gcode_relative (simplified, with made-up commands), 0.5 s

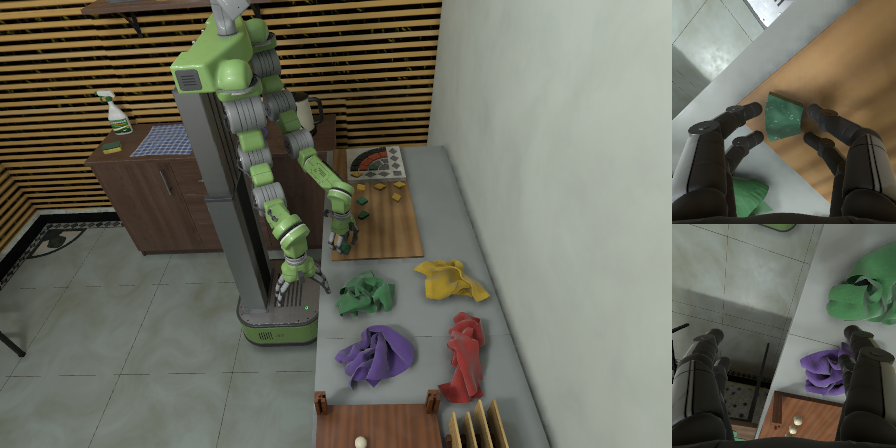R 244 -607 178, 0 0 -100, 96 28 0, 126, tips 18 -74 147, 18 74 147, -18 74 147, -18 -74 147. L 366 -277 39, 0 0 -100, 64 77 0, 48, tips 18 32 147, 18 -32 147, -18 -32 147, -18 32 147. Base. Camera 403 -1346 1129, -4 74 -68, 100 0 -6

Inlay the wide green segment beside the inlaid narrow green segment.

T2 G91 G1 X-0.1 Y0.7 Z-6.7 A0.0 B0.0 C0.0 S41.0
T2 M100 (thumb) 0.0 -4.1 0.0
T2 M100 (index) 0.0 4.2 0.0
T2 M100 (middle) 0.0 4.7 0.0
T2 M100 (ring) 0.0 -4.6 0.0
